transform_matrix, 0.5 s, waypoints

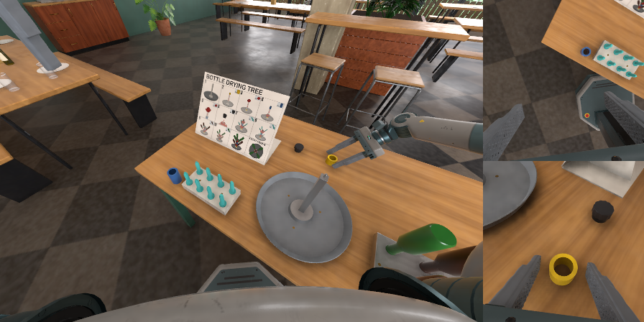R 573 -451 26, 8 66 -74, 99 -13 0, 72. L 447 357 481, 0 0 -100, 0 -100 0, 128. Base. Camera 131 -6 578, 64 -4 -77, -7 -100 0
right matrix: 0.096 0.992 0.080 0.573 0.737 -0.125 0.664 -0.451 0.669 -0.005 -0.743 0.026; gripper: 0.072
left matrix: 1.000 0.001 -0.002 0.447 0.001 -1.000 0.000 0.357 -0.002 0.000 -1.000 0.481; gripper: 0.128
base: 0.000 0.000 0.000

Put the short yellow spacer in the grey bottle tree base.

right matrix: 0.097 0.992 0.080 0.573 0.737 -0.126 0.664 -0.450 0.669 -0.005 -0.743 0.025; gripper: 0.032
left matrix: 1.000 0.001 -0.001 0.447 0.001 -1.000 -0.001 0.357 -0.001 0.001 -1.000 0.481
